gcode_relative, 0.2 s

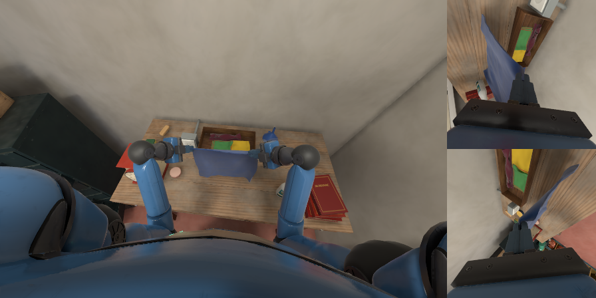R 446 -74 355, 43 58 -69, -69 -29 -67, 4. L 447 199 340, 59 -39 -71, 80 16 57, 3. Base. Camera 101 8 885, 55 7 -83, 12 -99 0

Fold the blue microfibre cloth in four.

T1 G91 G1 X0.0 Y0.0 Z0.0 A0.0 B0.0 C0.0 S4.8
T2 G91 G1 X0.0 Y0.0 Z0.0 A0.0 B0.0 C0.0 S3.5
